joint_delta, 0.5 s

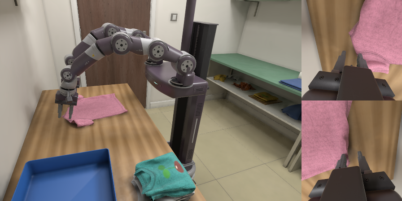R joints -7 63 3 64 0 42 -77, 619 -118 824, 14 2 -99, 99 -10 13, 37. L joints -11 65 4 58 -2 39 -84, 645 85 824, 23 -2 -97, -97 10 -23, 37. Torso joints 668. Base. Camera 552 955 1326, -35 -82 -45, -93 36 5

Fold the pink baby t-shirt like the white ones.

R499442493530500546467500 L500436496540506554532500
